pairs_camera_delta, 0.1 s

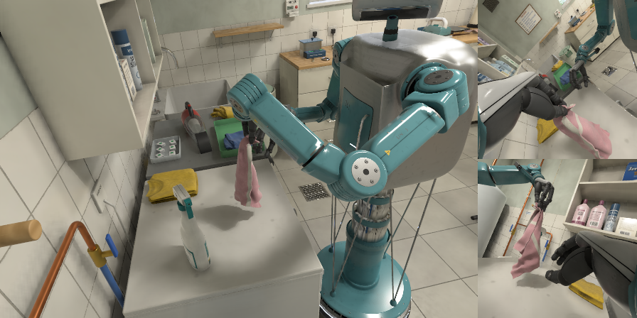R 90 -26 1065, -23 94 -26, -72 -34 -61, 24, tips 15 27 125, 21 67 126, 4 67 126. L 34 -64 823, 8 74 67, 15 66 -74, 0, tips 15 -37 126, 21 -49 125, 5 -47 125. Base. Camera 1555, -10 -84 -53

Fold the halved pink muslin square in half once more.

R: position x=-5 y=+2 z=-1 rotation rx=-3.0 ry=+7.5 rz=-3.7 grip=-1 thumb thumb_x=+0 thumb_y=-1 thumb_z=+0 middle middle_x=+0 middle_y=+0 middle_z=+0 | L: position x=-3 y=-4 z=+6 rotation rx=+0.0 ry=-0.1 rz=+0.1 grip=+1 thumb thumb_x=+4 thumb_y=-37 thumb_z=-18 index index_x=-3 index_y=+23 index_z=-12 middle middle_x=+0 middle_y=+11 middle_z=-7
